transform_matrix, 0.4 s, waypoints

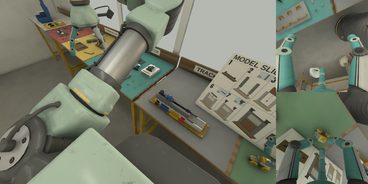R 449 -270 881, 0 1 -100, -11 99 1, 33, tips 0 -24 147, 21 13 147, -21 12 147. L 339 469 1103, 0 0 -100, 0 -100 0, 142, tips 0 82 147, 71 -41 147, -71 -41 147. Base. Camera 89 47 1325, 54 41 -73, 61 -80 0
right matrix: -0.994 -0.107 0.002 0.449 -0.107 0.994 0.008 -0.270 -0.003 0.007 -1.000 0.881; gripper: 0.033; thumb: 0.000 -0.024 0.147; index: 0.021 0.013 0.147; middle: -0.021 0.012 0.147
left matrix: 1.000 0.000 -0.001 0.339 0.000 -1.000 -0.001 0.469 -0.001 0.001 -1.000 1.103; gripper: 0.142; thumb: 0.000 0.082 0.147; index: 0.071 -0.041 0.147; middle: -0.071 -0.041 0.147
base: 0.000 0.000 0.000

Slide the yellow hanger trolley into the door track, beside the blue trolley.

right matrix: -0.994 -0.107 0.001 0.448 -0.107 0.994 0.005 -0.271 -0.001 0.005 -1.000 0.856; gripper: 0.032; thumb: 0.000 -0.025 0.147; index: 0.022 0.013 0.147
left matrix: 1.000 0.000 -0.001 0.340 0.000 -1.000 -0.001 0.470 -0.001 0.001 -1.000 1.102
